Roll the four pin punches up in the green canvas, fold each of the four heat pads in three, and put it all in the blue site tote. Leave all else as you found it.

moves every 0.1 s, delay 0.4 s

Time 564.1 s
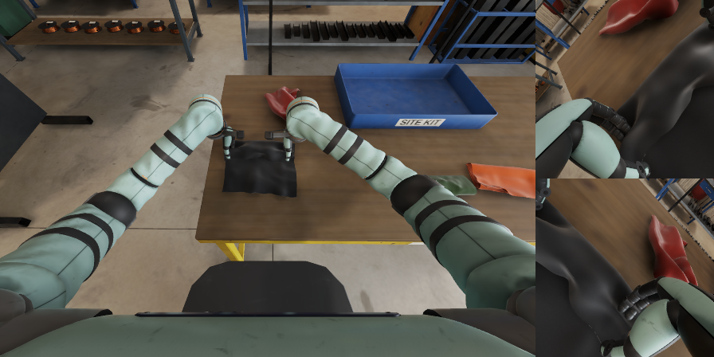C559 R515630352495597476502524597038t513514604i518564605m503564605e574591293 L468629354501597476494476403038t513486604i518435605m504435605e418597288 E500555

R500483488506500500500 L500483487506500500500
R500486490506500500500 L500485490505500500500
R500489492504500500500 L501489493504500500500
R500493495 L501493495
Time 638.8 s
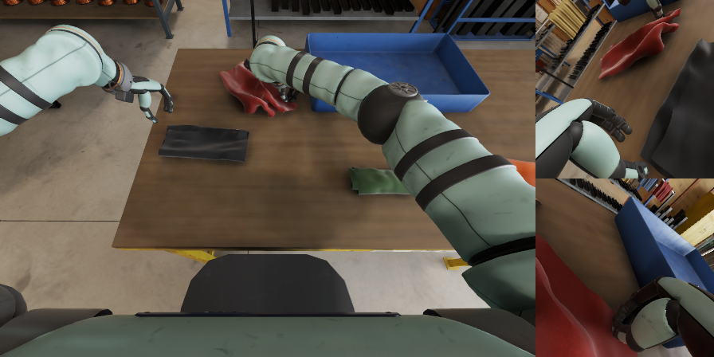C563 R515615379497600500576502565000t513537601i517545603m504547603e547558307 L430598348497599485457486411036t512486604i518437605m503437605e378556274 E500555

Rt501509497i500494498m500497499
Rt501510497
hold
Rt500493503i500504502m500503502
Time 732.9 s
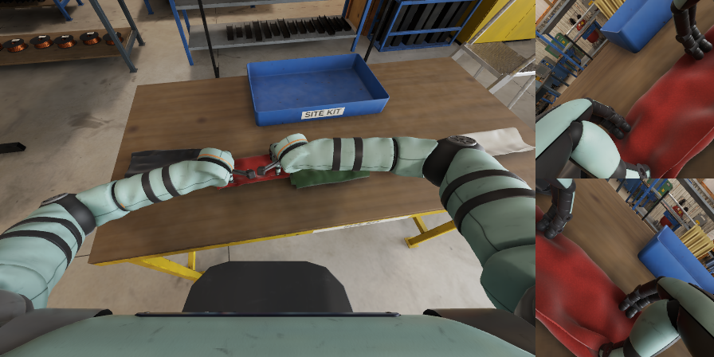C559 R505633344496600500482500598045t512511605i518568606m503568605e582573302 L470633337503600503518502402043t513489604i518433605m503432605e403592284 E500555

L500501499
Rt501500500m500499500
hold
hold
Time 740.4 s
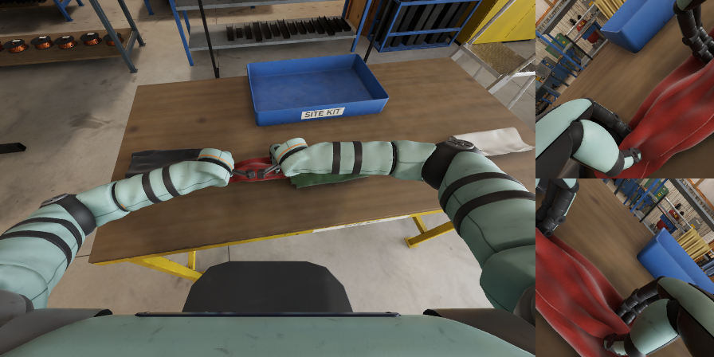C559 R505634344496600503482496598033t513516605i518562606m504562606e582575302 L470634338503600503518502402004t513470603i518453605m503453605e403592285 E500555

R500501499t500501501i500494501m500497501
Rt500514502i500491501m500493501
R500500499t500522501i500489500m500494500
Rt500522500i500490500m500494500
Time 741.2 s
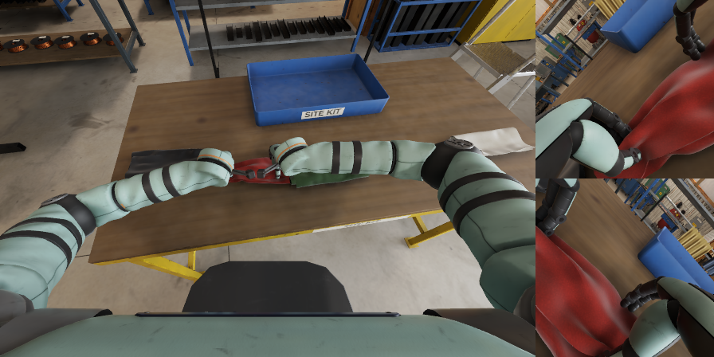C559 R505634344497600502482497598060t513502605i518572606m504578605e582575302 L470634338503600503518502402004t513470603i518453605m503454605e403592284 E500555

R500493499i500498500m500495500
R500492499t500499500
R500491497i500499500m500498500
R501490495t500496500i500502500m500498500
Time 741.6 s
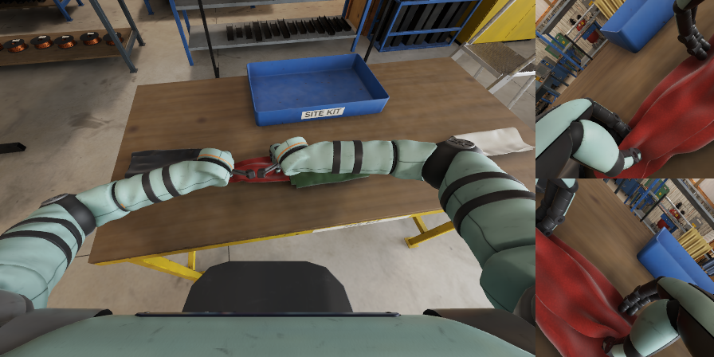C559 R506634344497600503482497598037t513518604i518564605m504571605e582575302 L470634337503600503518502402004t513470603i518454605m503454605e403592284 E500555

R501491495t500491501i500507500m500504500
R501494495t500486501i500513500m500510500
R501496494t500487500i500512500m500511500
R501497494
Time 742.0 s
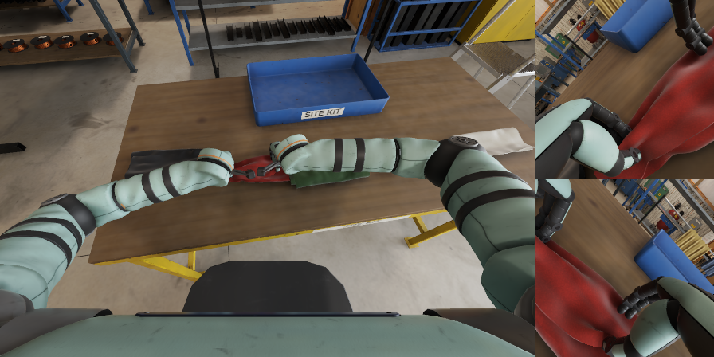C559 R505631343496600503482496598034t513518604i517562605m504566605e583573302 L470634338503600503518502402004t513470603i518454605m503454605e403592284 E500555

hold
hold
hold
hold
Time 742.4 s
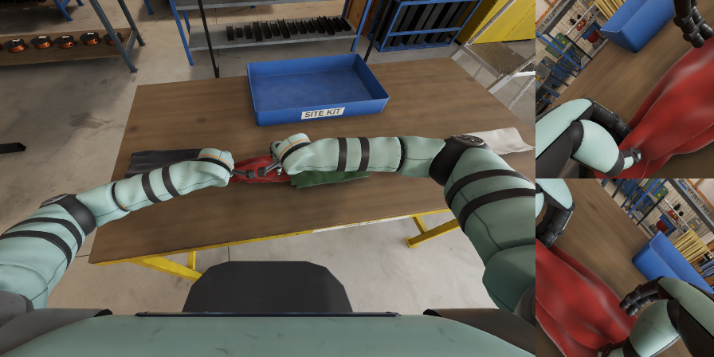C559 R506628341496600503482496598055t513506605i518573606m504573605e584572302 L470634338503600503518502402004t513470603i518454605m503454605e403592284 E500555

hold
R499500500
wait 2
R501499496499500501500
R502499493
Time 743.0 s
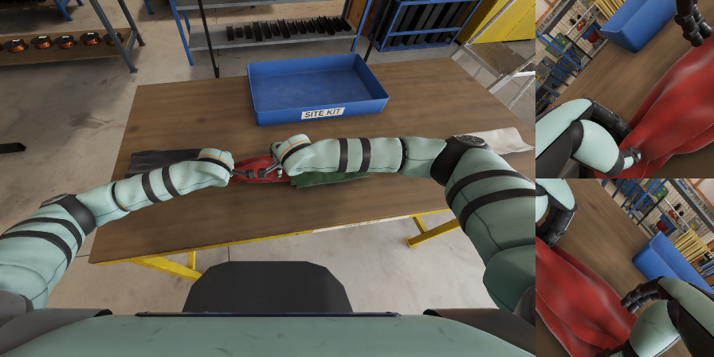C559 R506628340496600503482496598061t513502604i518576605m504576605e584572302 L470634338503600503518502402004t513470603i518453605m503454605e403592284 E500555

R501499495
hold
R500499499
hold
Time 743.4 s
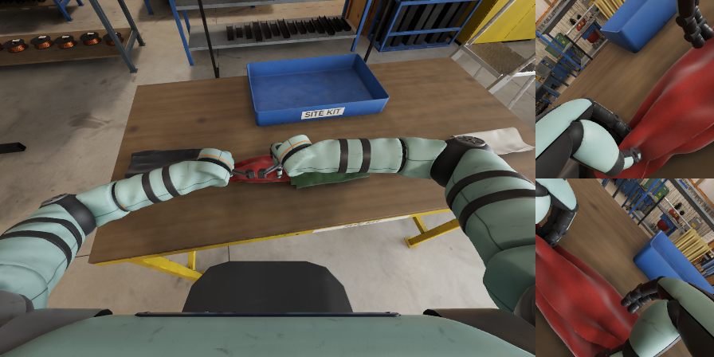C559 R506628339496600502482497598061t513502604i518576605m504576605e585573302 L470634337503600503518502402004t513470603i518453605m503454605e403592284 E500555

hold
R500500502
R500501504500500499500
R499502504
R499503504500500499500
R499504503
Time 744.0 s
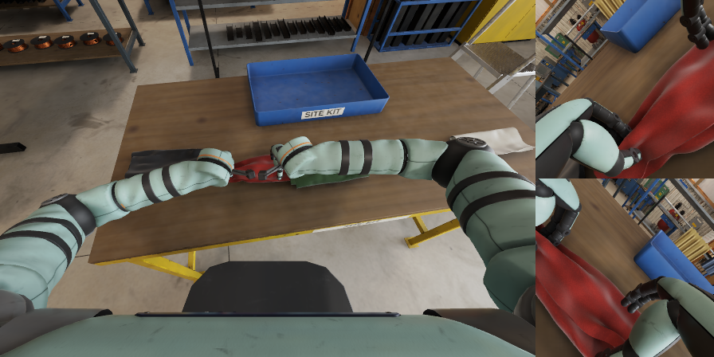C559 R506628339496600502482497598061t513502604i518576605m504576605e585573301 L470634338503600503518502402004t513470603i518453605m503454605e403592284 E500555

R499505501
R500505500
R501504500
R500503500
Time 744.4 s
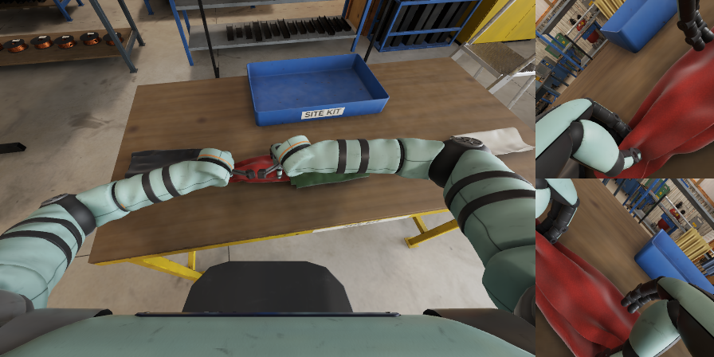C559 R506630341497600502482498598061t513502604i518576605m504576605e584573302 L470634338503600503518502402004t513470603i518453605m503454605e403592284 E500555

R500502499
R500501499
hold
hold
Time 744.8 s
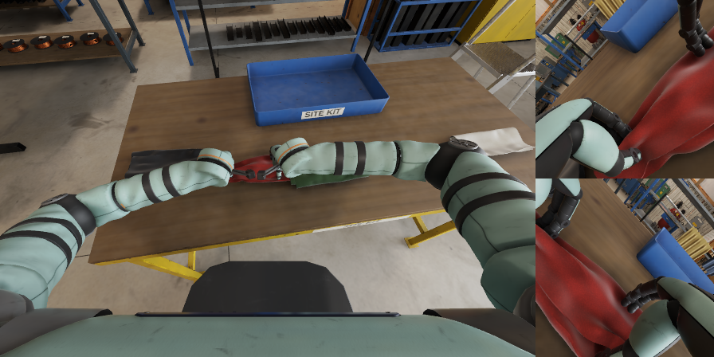C559 R506632341497600502482498598061t513502604i518576605m504576605e583575301 L470634338503600503518502402004t513470603i518453605m503454605e403592284 E500555

hold
R500500500
R500501500
hold
R500500499
R500501500
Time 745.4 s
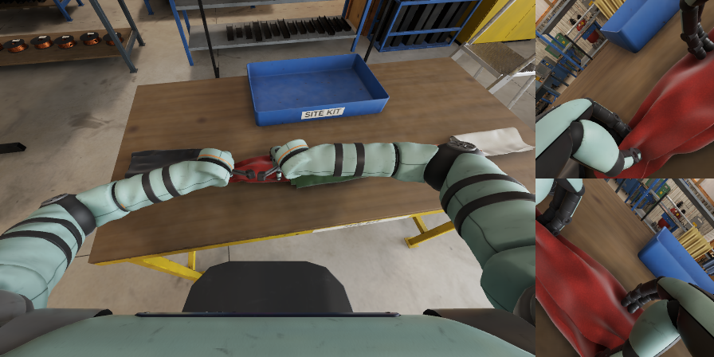C559 R506633341497600502482498598062t513502604i518576605m504576605e583575301 L470634338503600503518502402004t513470603i518453605m503454605e403592284 E500555

R500501500
Rt500500501
R500501499
R500502500
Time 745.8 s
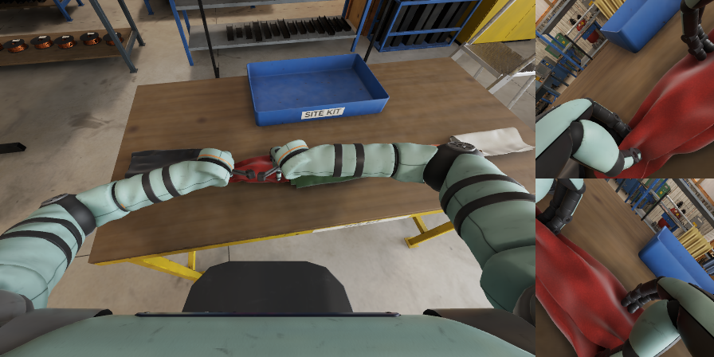C559 R506634341497600502482498598062t513502604i518576605m504576605e583576301 L470634338503600503518502402004t513470603i518453605m503454605e403592284 E500555

hold
Ri500501500
Rt499500500
Rm499501501
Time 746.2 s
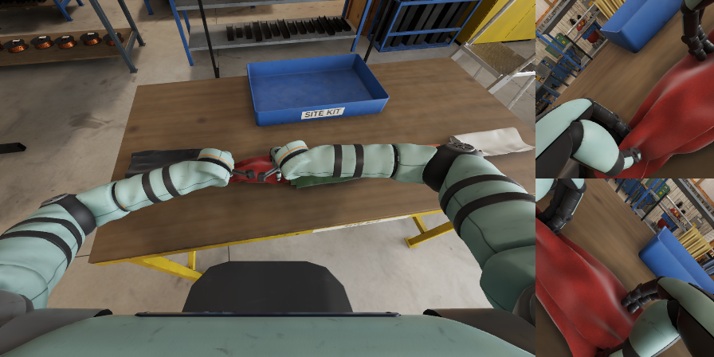C559 R506634341497600502482497598062t513502605i518576605m504576605e583576301 L470634338503600503518502402004t513470603i518453605m503454605e403592284 E500555

hold
hold
Rt500501499m500502500
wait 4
Rm500502501
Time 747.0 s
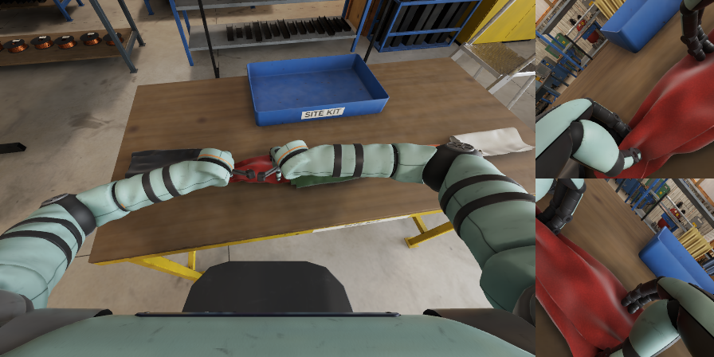C559 R506634341497600502482497598062t513502605i518577606m503576605e583576301 L470634338503600503518502402004t513470603i518453605m503454605e403592285 E500555

hold
R500502500i500499500
hold
hold
hold
Rt500502501m500503501
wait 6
R501502500
hold
R500502500m500503500
hold
hold
hold
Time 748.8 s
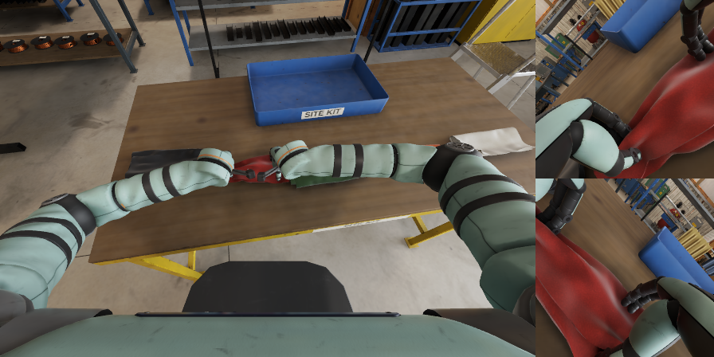C559 R506634342497600502482497598062t513502605i518576605m504577606e583576301 L470634338503600503518502402004t513470603i518453605m503454605e403592285 E500555

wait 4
Rt500501500i500501500
hold
hold
Rm500501501
hold
hold
Rm500501500
hold
Rt500502499
hold
Ri500499500
Rt500501500
hold
R500502500
Rt500500501
Rm500501501
hold
hold
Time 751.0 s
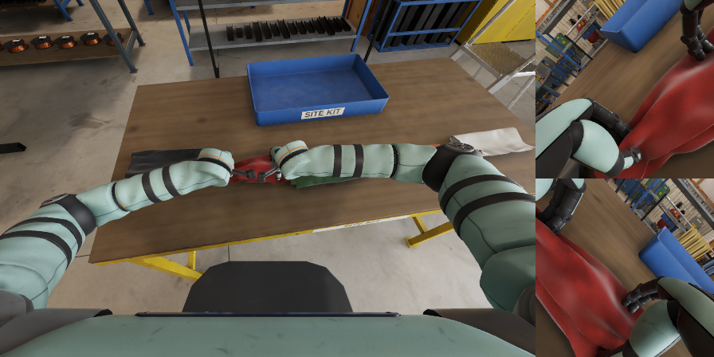C559 R506634342497600503482497598061t513503604i518577605m504577605e583576301 L470634338503600503518502402004t513470603i518453605m503454605e403592285 E500555

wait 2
R501502499t500499500
hold
R500502500
hold
R500502501
hold
Rm499502500
R500501501
R500502501
R500502501
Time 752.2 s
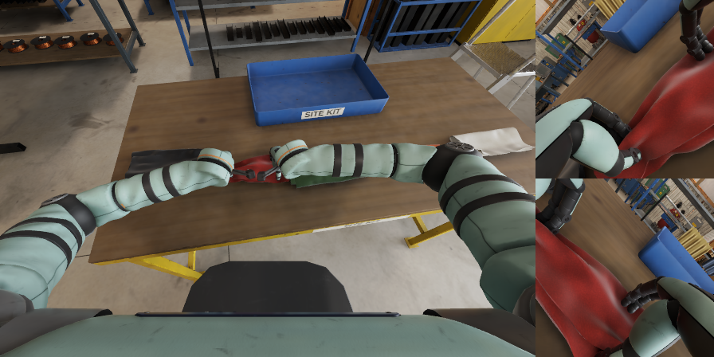C559 R506634342497600502482497598062t513502605i518576605m504576605e583576301 L470634338503600503518502402004t513470603i518453605m503454605e403592285 E500555

Ri500501500
R500502501
Rt500502500m500503501
R500502501
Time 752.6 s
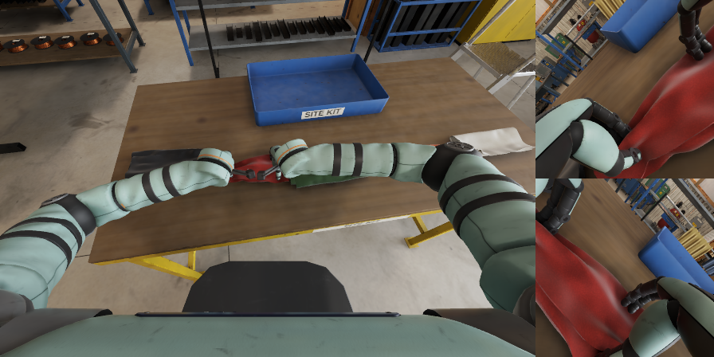C559 R506634342497600502482497598063t513501605i517576605m503576605e583576301 L470634338503600503518502402004t513470603i518453605m503454605e403592285 E500555

R500502502t500503500
hold
R500502501t500503500
R500502501m500503500
hold
